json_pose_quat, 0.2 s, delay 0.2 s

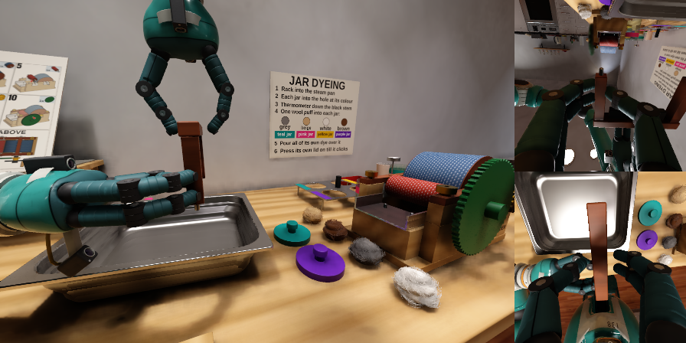R 483 -20 1104, 1 -4 -100, -4 -100 4, 38, tips 0 -28 145, 12 27 147, -12 27 147. L 419 -9 1031, -4 -100 5, 100 -4 1, 9, tips 0 14 145, 12 -13 146, -12 -13 146. Base. Head -17 12. Camera 197 -28 1088, 94 -29 -20, -30 -96 0
{"right": {"position": [0.483, -0.020, 1.104], "rotation": [0.022, 1.000, -0.018, 0.003], "gripper": 0.038, "thumb": [0.000, -0.028, 0.145], "index": [0.012, 0.027, 0.147], "middle": [-0.012, 0.027, 0.147]}, "left": {"position": [0.419, -0.009, 1.031], "rotation": [0.505, 0.500, 0.476, -0.519], "gripper": 0.009, "thumb": [0.000, 0.014, 0.145], "index": [0.012, -0.013, 0.146], "middle": [-0.012, -0.013, 0.146]}, "base": [0.000, 0.000, 0.000], "head": [-0.301, 0.202]}

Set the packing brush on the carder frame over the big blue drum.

{"right": {"position": [0.484, -0.020, 1.104], "gripper": 0.023, "thumb": [0.000, -0.021, 0.145], "index": [0.012, 0.019, 0.147], "middle": [-0.012, 0.017, 0.147]}, "left": {"position": [0.419, -0.008, 1.031], "rotation": [0.505, 0.500, 0.475, -0.519], "gripper": 0.000, "thumb": [0.000, -0.015, 0.129], "index": [0.012, 0.013, 0.134], "middle": [-0.012, 0.013, 0.132]}}
